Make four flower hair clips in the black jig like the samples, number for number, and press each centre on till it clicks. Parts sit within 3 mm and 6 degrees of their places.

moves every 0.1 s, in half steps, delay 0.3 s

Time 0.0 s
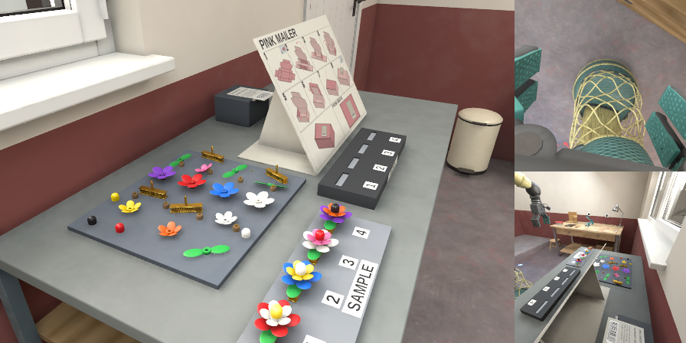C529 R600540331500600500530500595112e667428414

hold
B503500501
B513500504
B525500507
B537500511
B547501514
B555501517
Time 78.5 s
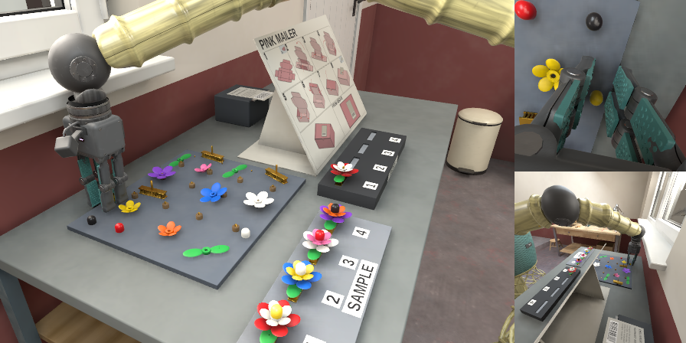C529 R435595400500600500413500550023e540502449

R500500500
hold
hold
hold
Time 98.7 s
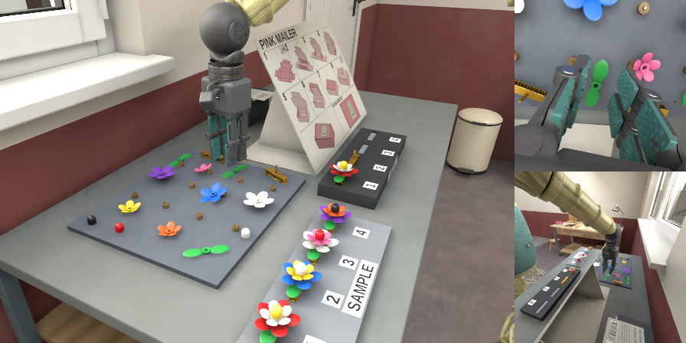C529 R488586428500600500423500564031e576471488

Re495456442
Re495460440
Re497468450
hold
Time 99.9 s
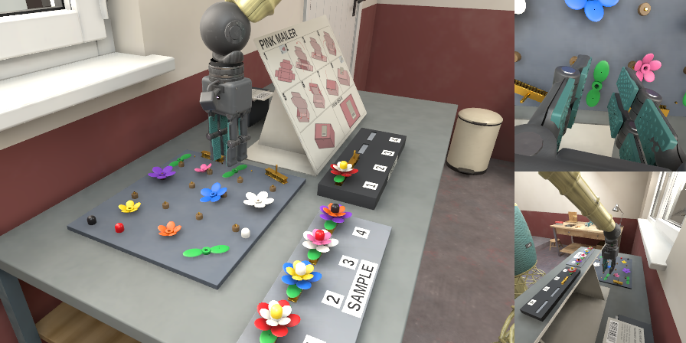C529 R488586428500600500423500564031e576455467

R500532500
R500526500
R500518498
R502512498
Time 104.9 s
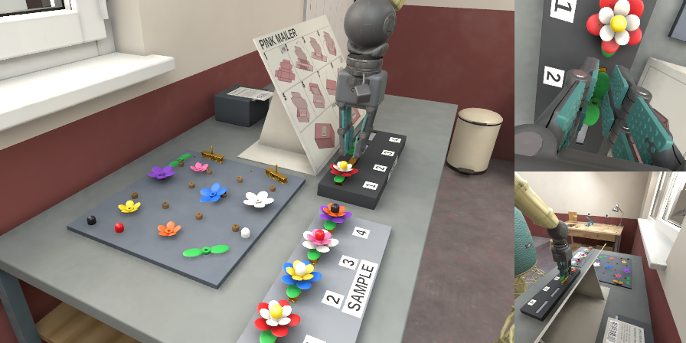C529 R550583431500600499413500549016e614434477

R500514500
R502518498
R500518498
R500514500
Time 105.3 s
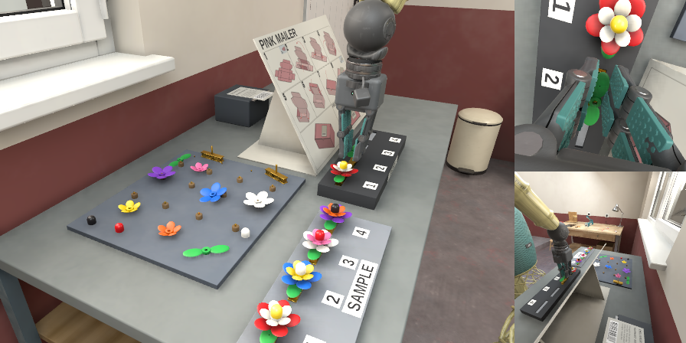C529 R550585431500600499413500549016e613435477

R500508500
hold
hold
hold
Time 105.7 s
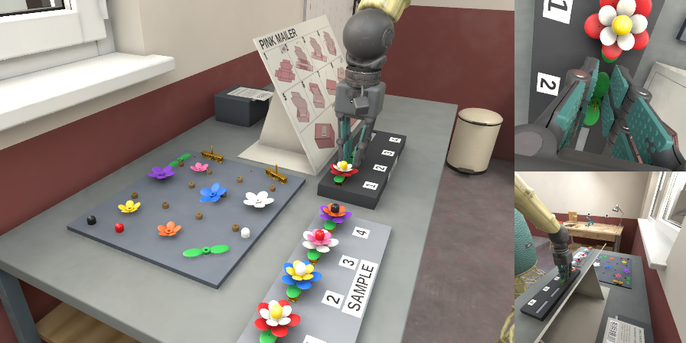C529 R550588430500600500413500549016e609435475

R500500500500500500510
hold
hold
hold
R500490500
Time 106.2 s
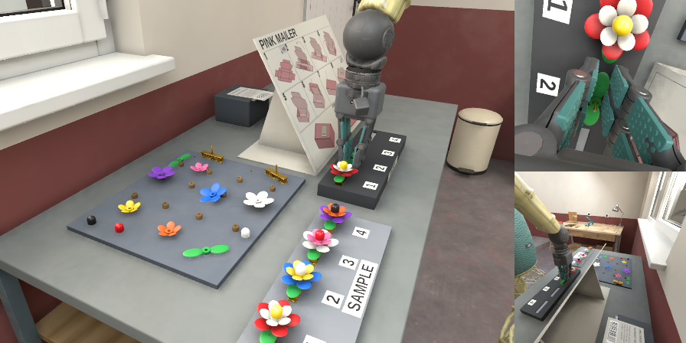C529 R550589430500600500413500549016e609435475

R500476500
R498462498e531494516
R494450494e535494516
R479450483500500500540e520496503
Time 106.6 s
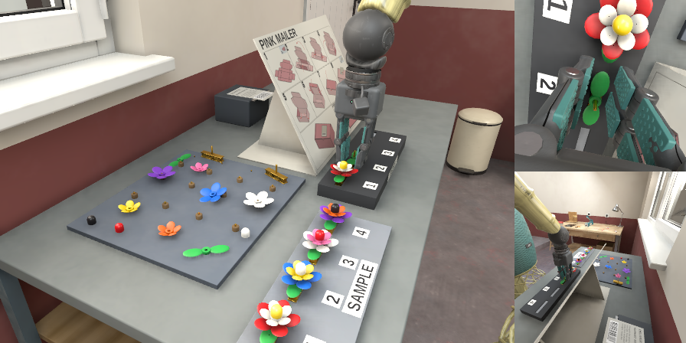C529 R550588430500600500413500549026e610435475

R456458466500500500540e489498487
R433472448500500498540e456504471
R419488439e432510458
R413496439502504498500e419514449
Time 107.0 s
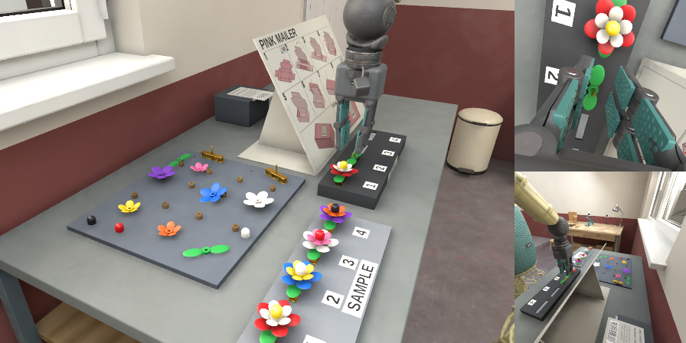C529 R548578429500600499413500549028e616433477

R409498443504508496500
R405500451507514490500
R398500458509518488500
R397500470509520488500
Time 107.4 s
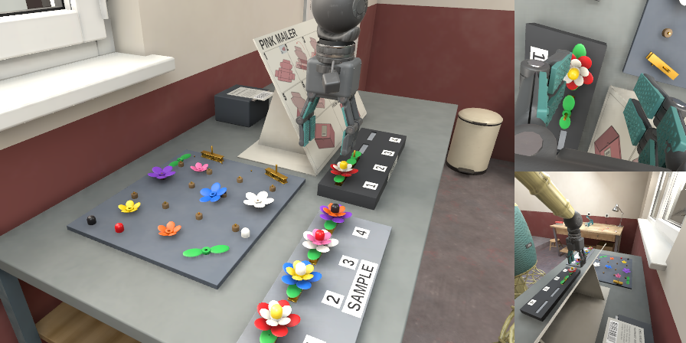C529 R532575417501600501413501550068e603435469

R397500480511520489500e419540443
R394502490511520489500
R392508496511520489500
R402518501513520491500
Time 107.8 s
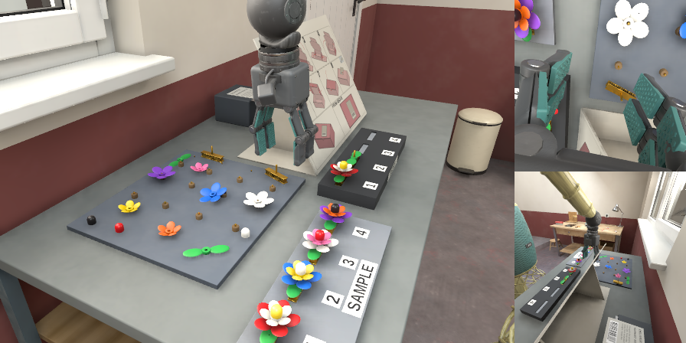C529 R511574408510599506421504561068e584441454

R418532501515520491500
R444540501512516493500
R470540502510512495500
R490526503506508496500
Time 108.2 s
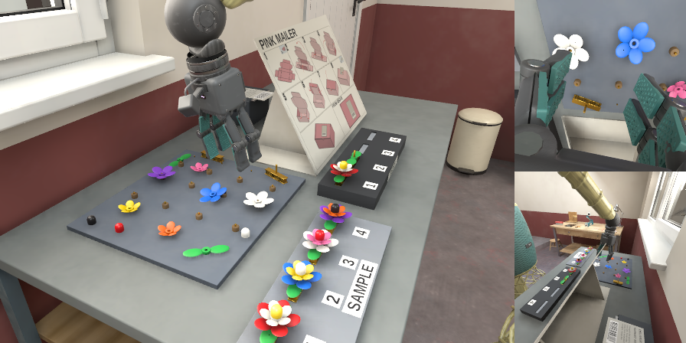C529 R489576406521597512431506572068e567452442

R500510502
hold
hold
hold
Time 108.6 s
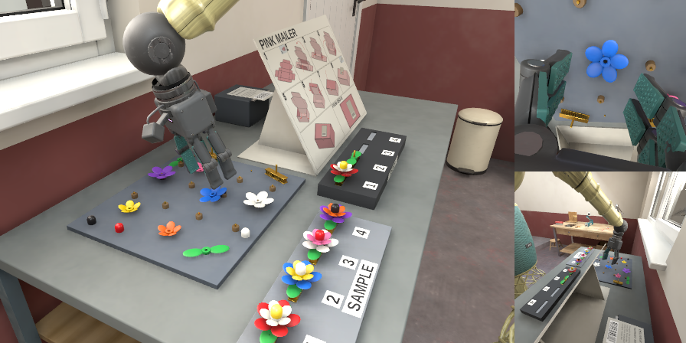C529 R480584406527595517439504579068e557461434

R502508504498500502494
R504516506496500502500
R508526508e497512520
R510534507
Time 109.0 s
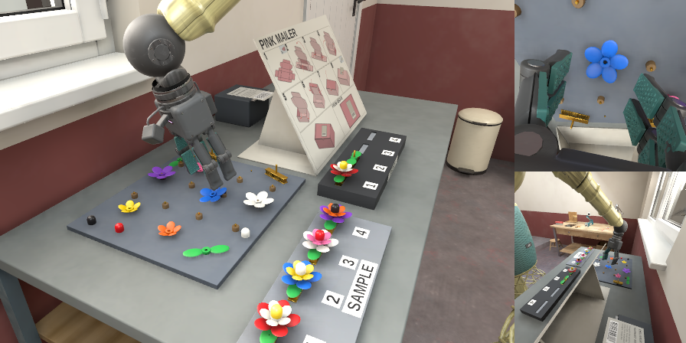C529 R480584406527595517439503579068e557461433

R510534505
R508524504
R506512502
hold
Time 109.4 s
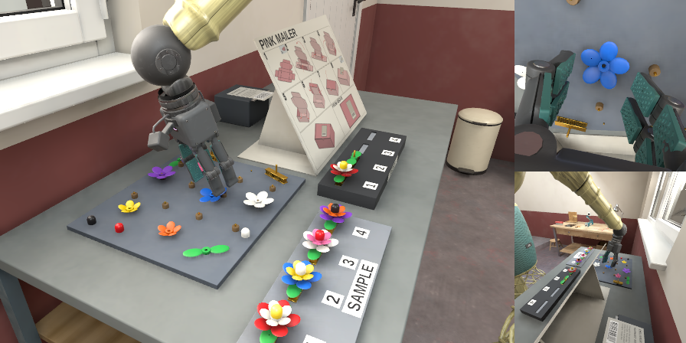C529 R482589408527595515439505579062e556463437

R500500500
R500500500500500500488
R500500500
hold
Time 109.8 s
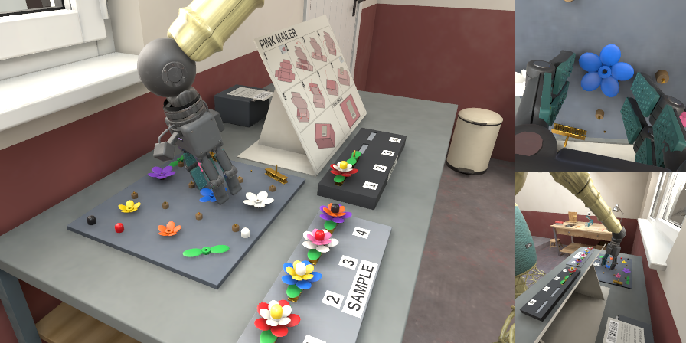C529 R483593409527595515439505579062e556464437

R500500500500500500496
hold
hold
hold
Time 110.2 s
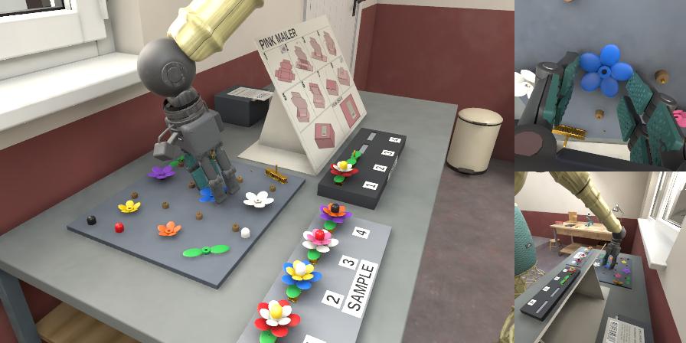C529 R483593409527595515439505579051e556464437

R500500500500500500496
R500500500500500500509
hold
R500500500500500500490
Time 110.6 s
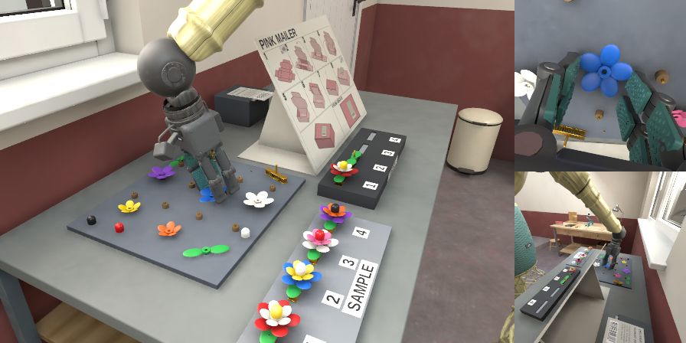C529 R483593409527595515439505579050e556464437

R500500500500500500509
hold
hold
hold
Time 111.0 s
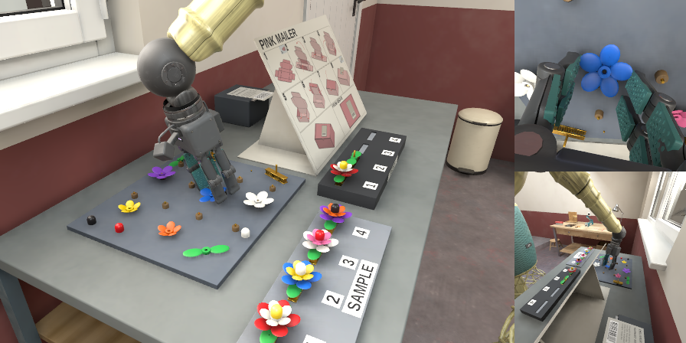C529 R483593409527595515439505579050e556464437

hold
R500484500
R500466500
R500444500
R504430498
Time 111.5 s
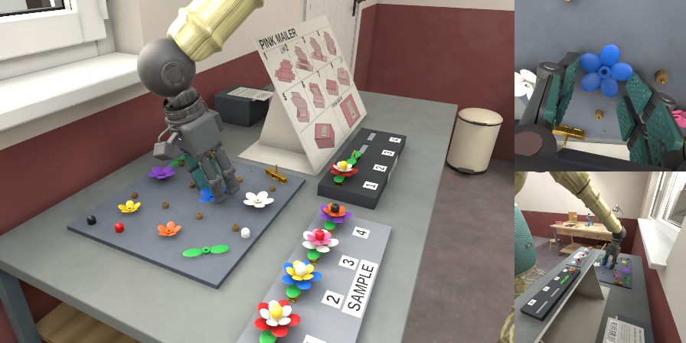C529 R483593409527595515439505579051e556464437

R520434499500502502500
R540448500498504504500
R570466500498506506500e559444527
R594480501497506510500
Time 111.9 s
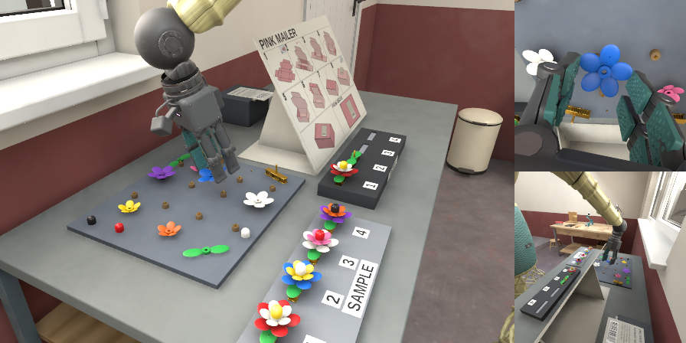C529 R483581409526595515439504579051e560459437

R608490504495506512500
R610494506495508510500
R607498516495508510500
R607502528495508510500e580454540
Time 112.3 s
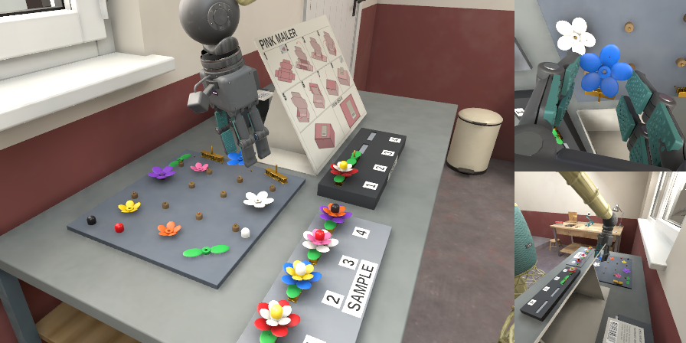C529 R500574409520597512442502581051e573446442

R604500540495508510500
R599500550493508510500
R593500557496508508500
R587502563496508508500
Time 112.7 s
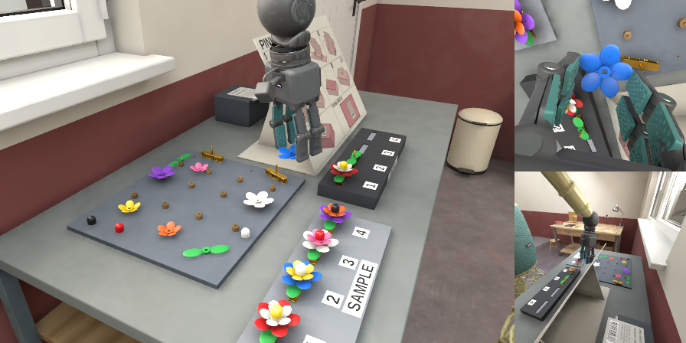C529 R523574414512599508447500585051e590434448

R579512562495508510500
R569520554495508510500
R546526537498506508500e533498520
R521526517500504504500
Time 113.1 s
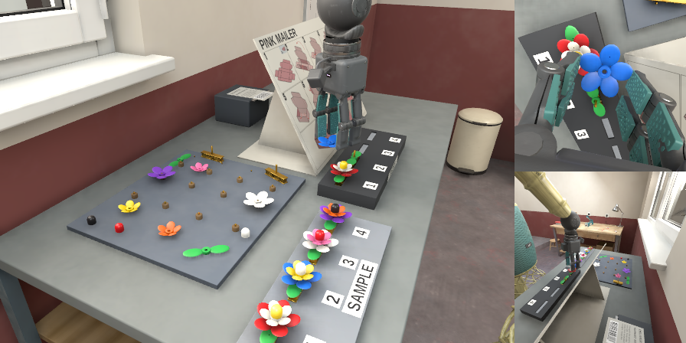C529 R542575427505600502452500588051e609427459

R506518506500502502500
hold
hold
hold
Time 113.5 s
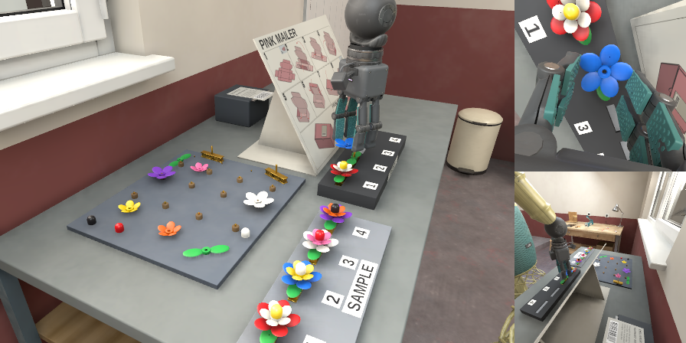C529 R551580434500600500455500589051e617426464

R506500502
R512502505
R518504509
R520504509
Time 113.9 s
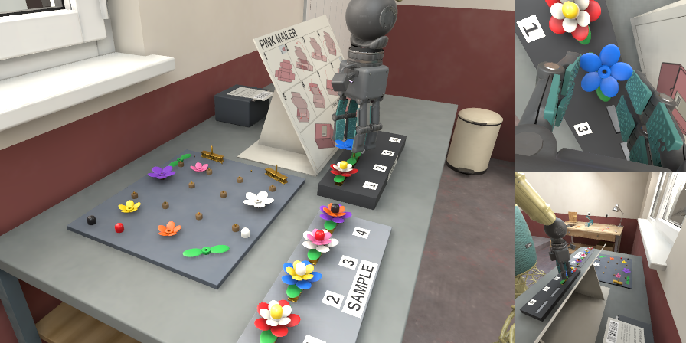C529 R551580434500600500455500590051e617426464

R518504507
R514506505
R506506502
R500506502
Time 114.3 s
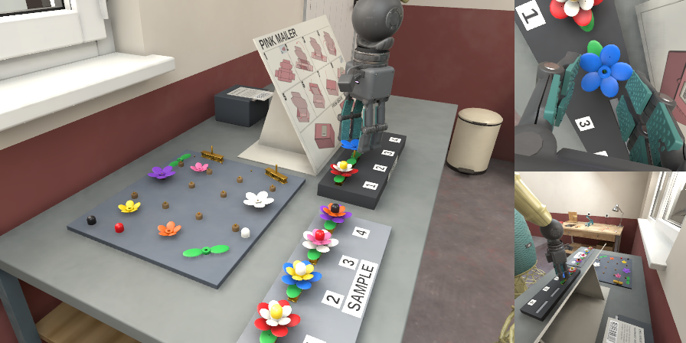C529 R555581436499600500456500590051e619426465

R500506500
R500506500
R500506500
R500508498
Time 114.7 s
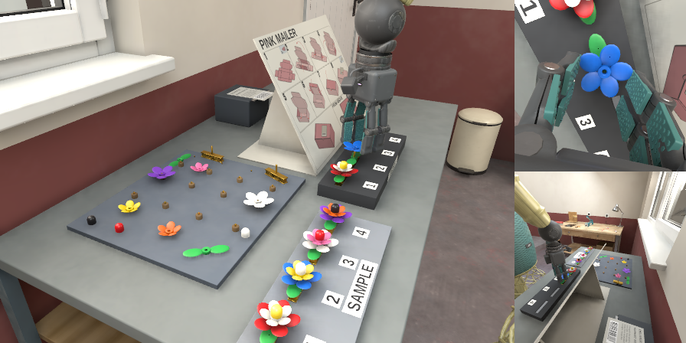C529 R556583437500600500455500590051e619426464

R500510498
R500512500
R500512500
R500510498
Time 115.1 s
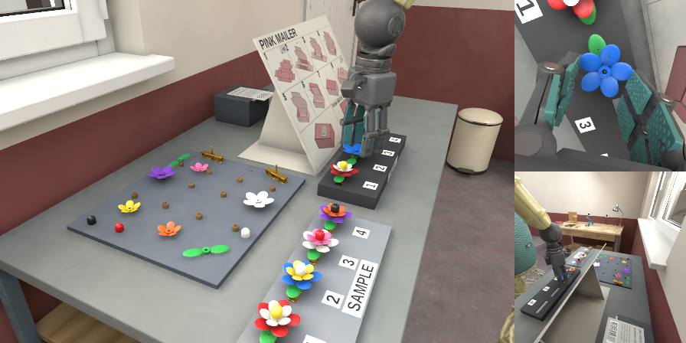C529 R556584437500600500455500589051e617426464

hold
hold
R500500500
hold
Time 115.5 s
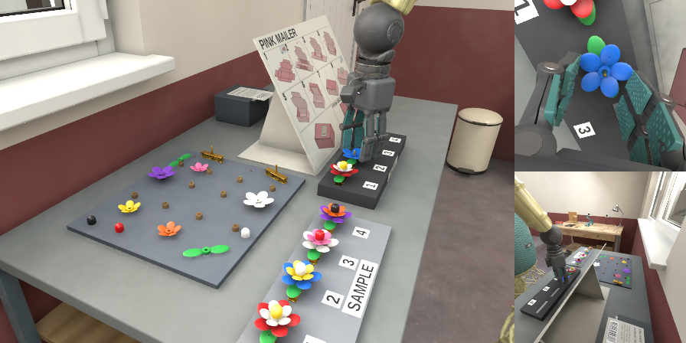C529 R556587436500600500455500590051e614427463

R500500500500500500510
hold
hold
hold
R500498500
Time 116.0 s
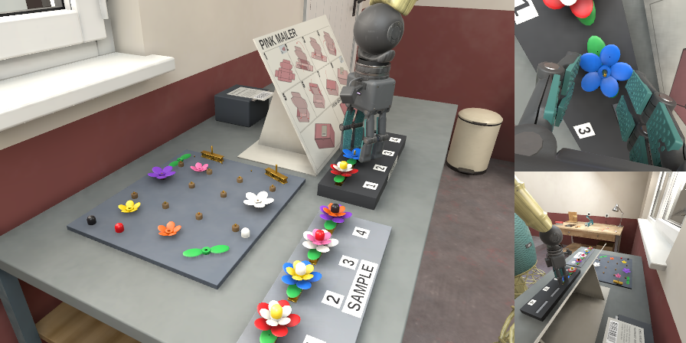C529 R556587437500600500455500590051e614427463

R500484500
R498470498500500500490
R492458492500498500500
R483454483500492498500
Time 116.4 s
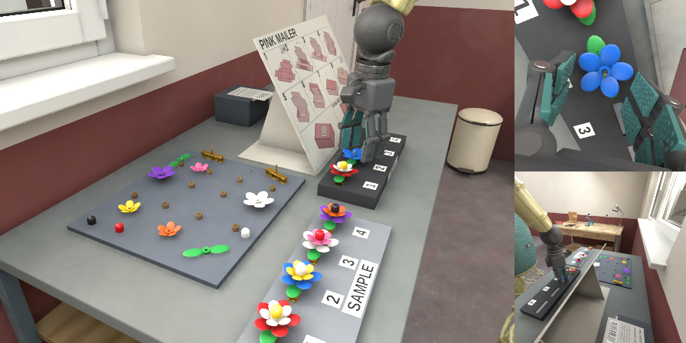C529 R556587437500600500455500590061e614427463

R460460466500482498500
R441472449500472500500e469516508
R427486440500464500500
R421496438500462500500
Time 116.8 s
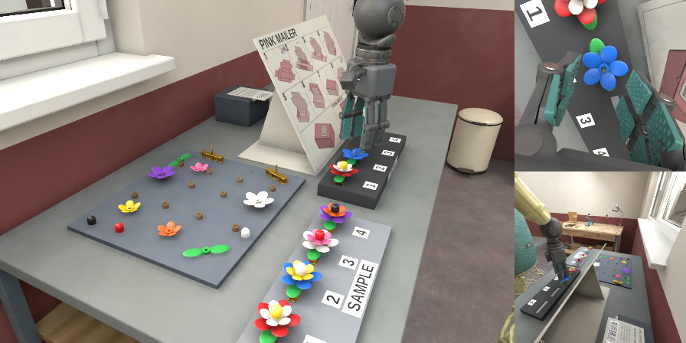C529 R554579435500600500453500588051e621425465

R417500437500462500500
R415500441498464502500
R411500449498464502500
R408500457498462502500
